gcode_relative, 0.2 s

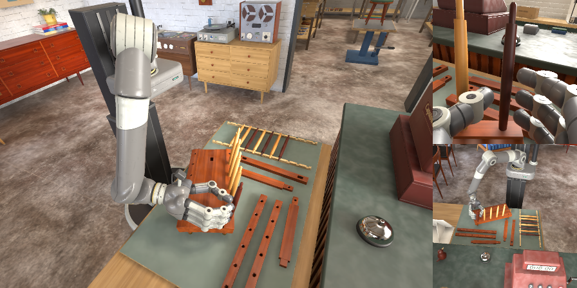R 643 -267 952, 87 45 -20, 46 -88 3, 26, tips 0 -26 176, 30 23 178, 0 23 179, -30 23 178. Base. Camera 856 -586 1500, -45 63 -64, 83 55 -5

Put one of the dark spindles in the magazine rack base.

G91 G1 X9.7 Y4.9 Z-2.4 A0.0 B0.0 C0.0 S26.3
